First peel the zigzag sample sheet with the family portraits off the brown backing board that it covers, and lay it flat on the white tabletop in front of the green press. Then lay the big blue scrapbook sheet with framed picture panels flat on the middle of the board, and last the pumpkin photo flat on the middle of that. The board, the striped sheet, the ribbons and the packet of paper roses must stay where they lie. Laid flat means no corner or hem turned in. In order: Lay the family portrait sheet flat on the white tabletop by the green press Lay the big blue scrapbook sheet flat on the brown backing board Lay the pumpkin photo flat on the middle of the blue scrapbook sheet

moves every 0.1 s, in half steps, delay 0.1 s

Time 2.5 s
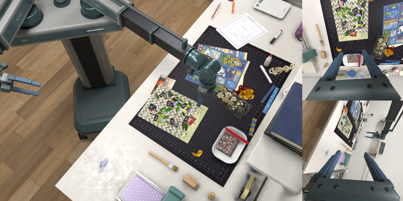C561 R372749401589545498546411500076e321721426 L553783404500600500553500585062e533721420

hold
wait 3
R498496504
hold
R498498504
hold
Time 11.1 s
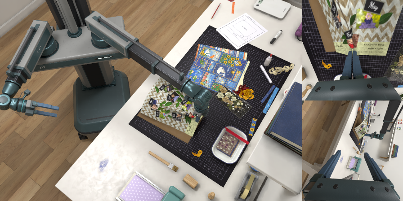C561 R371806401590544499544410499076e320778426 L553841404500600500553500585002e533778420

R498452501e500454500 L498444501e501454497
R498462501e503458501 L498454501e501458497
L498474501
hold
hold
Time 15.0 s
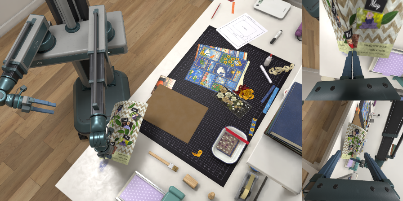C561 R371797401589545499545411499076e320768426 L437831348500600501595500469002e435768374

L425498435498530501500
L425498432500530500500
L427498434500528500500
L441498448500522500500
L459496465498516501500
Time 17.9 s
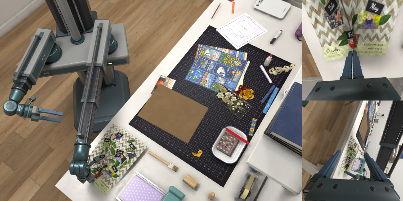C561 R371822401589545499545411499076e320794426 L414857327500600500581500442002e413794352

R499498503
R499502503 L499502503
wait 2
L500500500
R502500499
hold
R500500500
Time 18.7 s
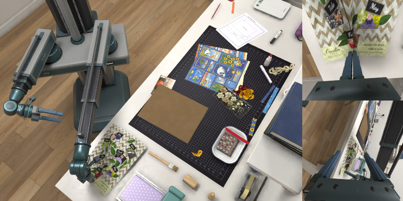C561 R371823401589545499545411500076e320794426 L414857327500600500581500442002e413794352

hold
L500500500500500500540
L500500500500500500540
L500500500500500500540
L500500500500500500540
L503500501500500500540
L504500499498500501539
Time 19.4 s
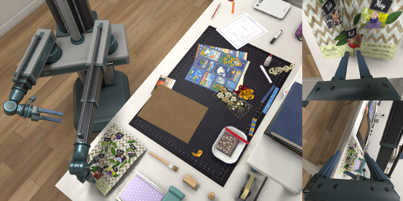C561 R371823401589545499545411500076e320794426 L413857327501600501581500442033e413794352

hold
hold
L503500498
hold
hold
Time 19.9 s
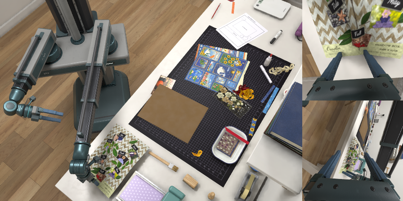C561 R371823401589545499545411500076e320794426 L413857327501600500581499442070e413794352

hold
hold
hold
hold
hold
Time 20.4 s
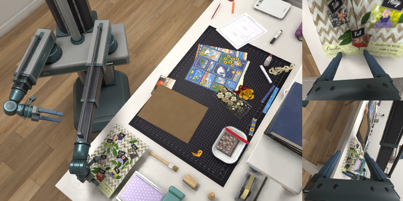C561 R371823401589545499545411500076e320794426 L413857327501600500581499442070e413794352

hold
hold
hold
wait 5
L502500499
L493500504
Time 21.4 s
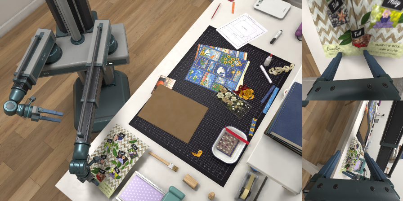C561 R371823401589545499545411500076e320794426 L413857327501600500581499442070e413794352

L485500513
L475500519501500502500
L473500521
L480500513
hold
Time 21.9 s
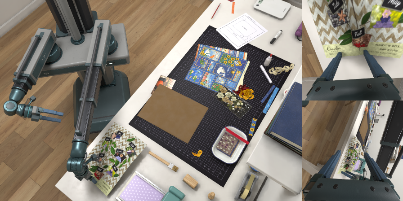C561 R371823401589545499545411500076e320794426 L410857329501600500581499442071e410794355

hold
hold
hold
hold
R502494499 L494496502
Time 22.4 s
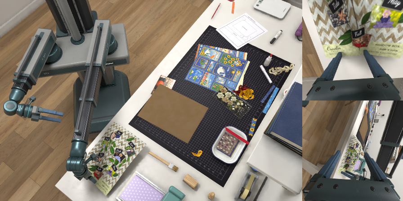C561 R371823401589545499545411500076e320794426 L409857330501600500581499442071e409794355

R502482499e500484500 L494484502e498484501
R500464500e500468500 L497466502e500468500
R499448503e498456501 L501448504e502456499
R501446504e498452501 L499444503e502452499
R499452503e501454502 L501450502e501454497
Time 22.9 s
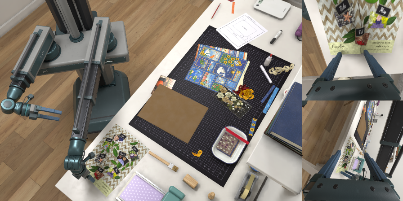C561 R371816401589545499545411499076e320789426 L409850330500600500581500442072e409789355

R501466502e500468500 L501464502e501468497
hold
hold
hold
hold
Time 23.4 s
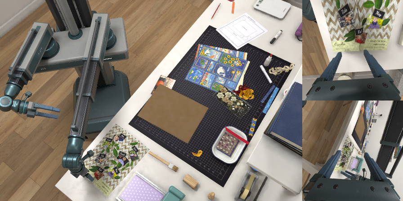C561 R371811401589545499545411499076e320782426 L409845330500600500581500442072e409782355

R508496509500498500500 L517496522502490499460
R518496517500494500500 L536496546503480498460
R529496526500490500500 L555496571505470497460
R534496530498488501500 L563496583506464498500
R536498532498488501500 L567496590508460497460
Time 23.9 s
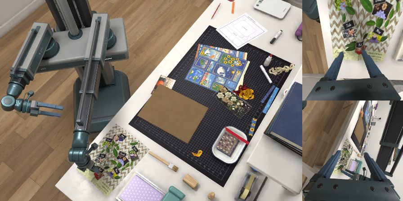C561 R375811404589545504545411502076e323782427 L417845341501600503590500456051e414782362

R537498530500488500500 L568496591508460497466
R536496529500488500500 L567496590508462497500
R537496530500488500500 L570496590508460497500
R536496532500488500500 L569494589509460499500
R536496532500488500500 L568494587507462500500
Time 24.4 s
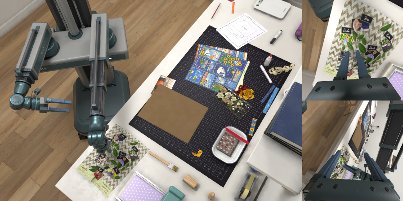C561 R385811412588545513545411507076e331782428 L435845364501600510600500491013e429782381

R536498532500488500500 L569494589507462500500
R537498530500488500500 L568494591507460500500
R536498529500488500500 L567496590507460500500
R535498527500488500500 L566496588508462502500
R536496529500486500500 L567494590508460502500
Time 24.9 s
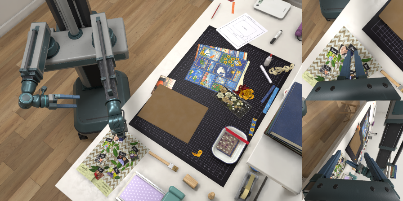C561 R395811419586546523544411512076e339782430 L452844387495599515597501526010e447782400

R536496529500486500500 L568494587508462502500
R536496529500488500500 L566494588507462503500
R534498530500488500500 L565496586507462503500
R534498530499488498500 L565494586507462503500
R534496530499488498500 L567494585507462503500
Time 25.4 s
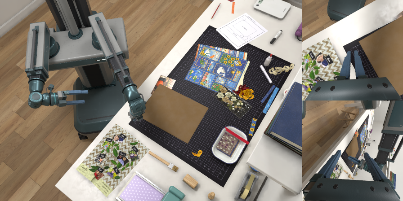C561 R404811426583545533542411517076e348782430 L470843410486597518581501558010e465782419

R534496533500490500500 L565492586505462504500
R534498533500490500500 L564492585505462504500
R532498534500488500500 L565492586506462506500
R533498531500488500500 L566494584506462506500
R532498529500488500500 L564494585503462505500
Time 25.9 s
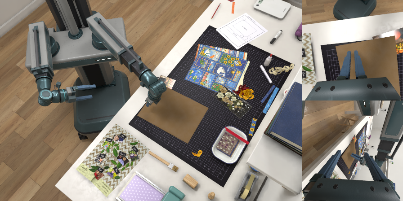C561 R413810434579546541540411521076e356782433 L487842432475596516556501583010e484782439

R534498530499488498500 L565494586503462505500
R534496530499488498500 L565492586504464507500
R534496530500488500500 L565492586504464507500
R533498528500488500500 L564494585503462505500
R533498528500488500500 L563494583503462505500
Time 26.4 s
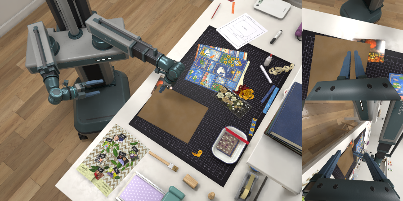C561 R423810442574545549538411526076e366782434 L504841454465593508525501597010e503782461

R533496528500490500500 L564492585502462506500
R531496528500490500500 L562492581502466506500
R526498524500490500500 L550494568501472504500
R517498518 L535494544502480503500
R507498507 L516496523501490502500
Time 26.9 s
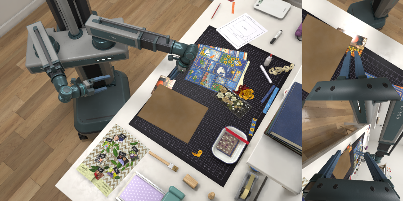C561 R431811448569546556535411529076e375782435 L519839474460591497495501600010e520782482

hold
hold
hold
R498496501500498500500
hold
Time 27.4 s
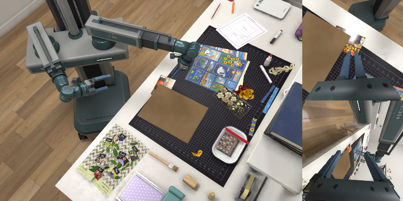C561 R432811449569546556535411529076e376782435 L521839476459591496492501600010e522782485

hold
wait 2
R498502501 L497502499
R498516501e498518501 L497514499e500518500
R498532501e498534501 L498532501e498534501
R498548501e499544503 L498548501e496544501
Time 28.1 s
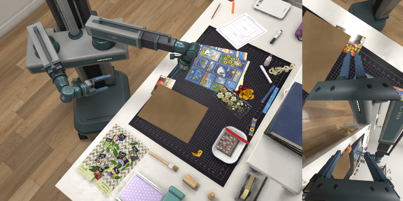C561 R432812449569545557535411529076e376783435 L520841475459591496492500600010e522783485

R498554501e499548503 L498554501e493548500
R497552499e499546503 L498554501e494546499
R497544499e498546501 L498546501e500546500
R498530501e497540499 L498534501e507540500
R498512501
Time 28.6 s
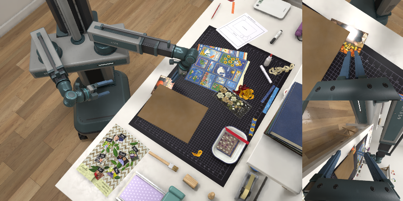C561 R432824449568546557535411530076e376795435 L520853476460592497492500600010e521795485

hold
hold
R498498501
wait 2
R498500501 L498500501
hold
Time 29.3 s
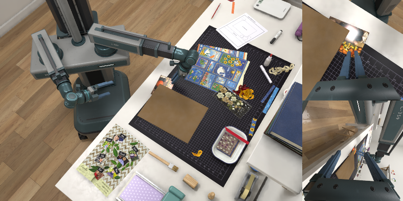C561 R432826449569545557535411529076e376798435 L520855476459591496492500600010e522798485

R498500501 L498500501
hold
hold
L496500508500508500500
L491500516500518500500
L487500523502528499500
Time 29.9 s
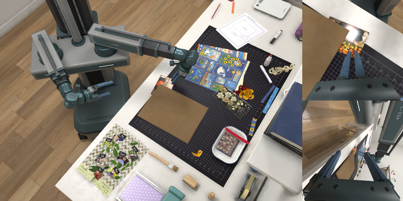C561 R432827449569545557535411529076e376798435 L520855476459591497494501600010e522798485

L485500527502534499500
L484500530502536499500
L485500532502538499500
L488500529502538499500
L491500526503538501500
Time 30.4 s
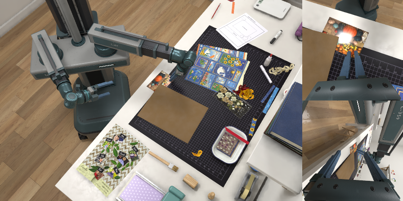C561 R431827449569545557535411529076e376798435 L517855481460591509523500597010e518798484

L492500524503538501500
L494500523500536500500
L496500522500536500500
L496500519502538499500
L498500518502538499500
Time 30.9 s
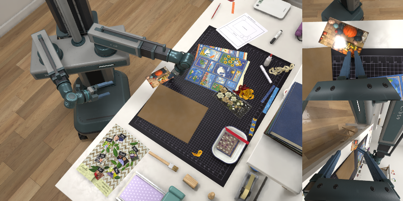C561 R431827449569545557535411529076e376798435 L516855486465591521553501585010e515798481

L499500520502536499500
L499500517502530499500
L500500514502522499500
hold
L499500510500504500500
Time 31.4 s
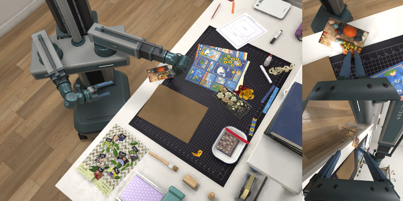C561 R431827449569545557535411529076e376798435 L516855488472591530574500568010e510798479

hold
hold
R500498500 L498498508
R500488500e498490501 L498490508e496490505
R501472502e498474501 L498474508e496474505
R499454503e498460501 L497454507e500460500
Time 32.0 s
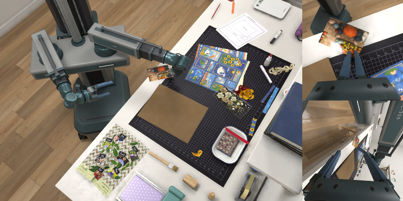C561 R431826449569545557535411529076e376798435 L516855489473591531576500565010e510798479

R498444501e498452501 L498442501e504452495
R497444499e497452499 L500444500e504452495
R498452501e500454500 L500452500e500454500
R498468501e499468503 L498466501e498468501
hold
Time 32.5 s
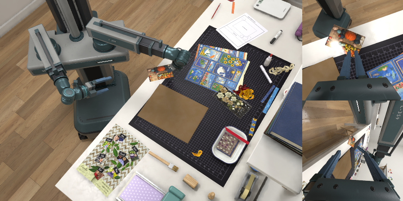C561 R431814449569545557535411529076e376786435 L516843489473591531576500565010e510786480

hold
hold
hold
L521502491496514498540
L545506482493528493540
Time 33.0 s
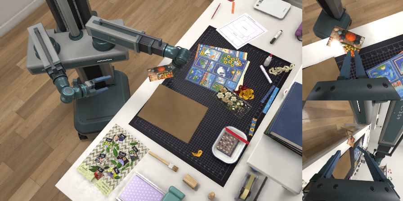C561 R432813449569545557535411529076e376784435 L517842489474591531576500564010e510784480

L570510472487540492540
L585510465484548491540
L593510462483554492540
L591510463483554492540
L592508465481554493527
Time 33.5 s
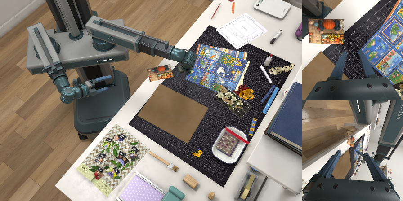C561 R432813449569545557535411529076e376784435 L537845481491596526596501529046e518784475

L591508463481554496500
L593506462480554499500
L591504463480554499500
L593502462479554502500
L586500464481552503500
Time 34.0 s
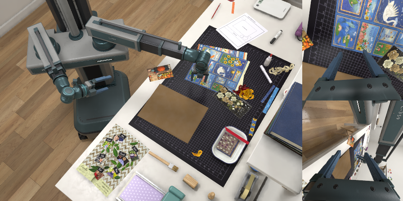C561 R432813449569545557535411529076e376784435 L561847471502599510598500481066e534784473

L570498472486542504500
L547498480489530502500
L522496490
L506496498497504499500
hold
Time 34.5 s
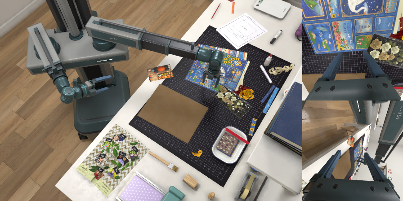C561 R432813449569545557535411529076e376784435 L575847465500600500589500455066e551784473

hold
hold
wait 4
R498502501 L498502501
R498516501e498518501 L498514501e500518500
R498530501e498534501 L498530501e500534500
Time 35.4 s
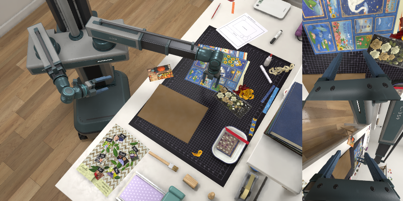C561 R432813449569545557535411529076e376785435 L575848466500600500589500455066e551785473

R497540499e498542501 L498540501e500542500
R497534499e498538501 L498534501e500538500
R498518501e498522501 L498518501e500522500
hold
hold
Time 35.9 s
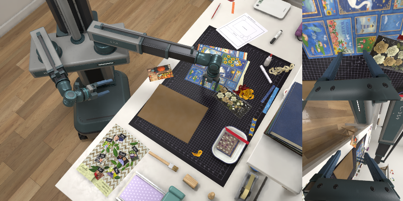C561 R432822449569545557535411529076e376793435 L575856466500600500589500455066e551793473

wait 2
L497498499
R496502501 L497500499
R496504501 L498502501
R498502501 L498502501
hold
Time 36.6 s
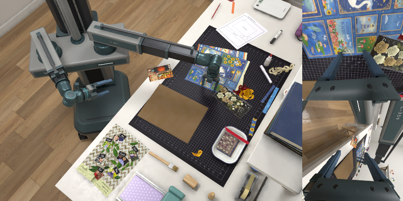C561 R431822449569545557535411529076e376793435 L575856466500600500589500455066e551793473

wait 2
L498500501500500500490
L498500501500500500490
L498500501500500500490
hold
L500500500498500501490
L500500500498500501490
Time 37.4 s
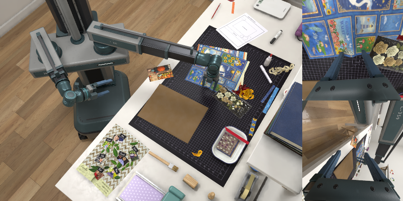C561 R431822449569545557535411529076e376794435 L575856466500600501589500455057e551794473

L500500500500500500490
L500500500500500500490
hold
L500500500498500501490
L502500499498500501490
